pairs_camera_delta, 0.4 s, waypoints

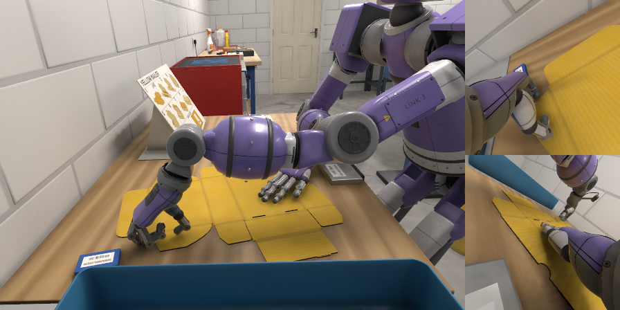R 161 130 827, -15 97 19, -72 3 -70, 31, tips 55 104 74, 27 145 96, 4 155 99, -17 147 96. L -141 178 636, 22 87 44, 93 -32 18, 29, tips 16 -17 107, 16 -78 107, 6 -44 75, -10 -40 66. Base. Camera 1210, -4 -92 -39

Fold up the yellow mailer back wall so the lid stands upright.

R: position x=+3 y=+12 z=+8 rotation rx=+3.2 ry=+1.3 rz=-3.5 grip=-15 thumb thumb_x=-1 thumb_y=+0 thumb_z=+0 index index_x=+0 index_y=-2 index_z=+0 middle middle_x=+3 middle_y=-21 middle_z=+20 ring ring_x=+0 ring_y=-5 ring_z=+6 | L: position x=+9 y=-3 z=+3 rotation rx=+0.2 ry=+0.2 rz=-0.6 thumb thumb_x=+0 thumb_y=+0 thumb_z=+1 index index_x=+0 index_y=+0 index_z=+0 middle middle_x=+0 middle_y=+0 middle_z=+0 ring ring_x=+0 ring_y=+0 ring_z=+0
